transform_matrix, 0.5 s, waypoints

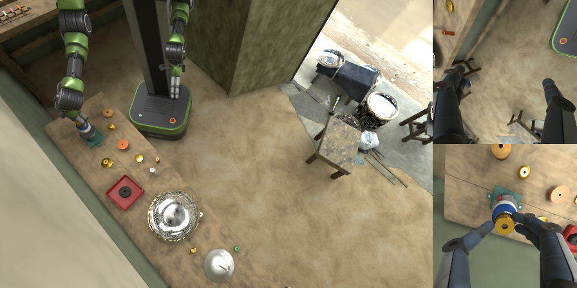R 614 -153 176, 0 0 -100, 21 98 -1, 31, tips 0 -26 144, 12 19 146, -12 24 146. L 329 246 157, 43 4 -90, -90 -9 -43, 126, tips 0 75 145, 12 -74 147, -12 -74 147. Base. Camera 1081 471 1226, -41 2 -91, -14 99 9
right matrix: -0.978 0.210 -0.004 0.614 0.210 0.978 -0.005 -0.153 0.003 -0.006 -1.000 0.176; gripper: 0.031; thumb: 0.000 -0.026 0.144; index: 0.012 0.019 0.146; middle: -0.012 0.024 0.146
left matrix: 0.098 -0.897 0.430 0.329 -0.995 -0.089 0.041 0.246 0.002 -0.432 -0.902 0.157; gripper: 0.126; thumb: 0.000 0.075 0.145; index: 0.012 -0.074 0.147; middle: -0.012 -0.074 0.147
base: 0.000 0.000 0.000

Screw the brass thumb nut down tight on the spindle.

right matrix: -0.977 0.212 -0.001 0.615 0.212 0.977 0.000 -0.153 0.001 -0.001 -1.000 0.177; gripper: 0.056; thumb: 0.000 -0.037 0.145; index: 0.012 0.037 0.146; middle: -0.012 0.035 0.146
left matrix: 0.098 -0.897 0.430 0.329 -0.995 -0.089 0.041 0.246 0.001 -0.432 -0.902 0.157
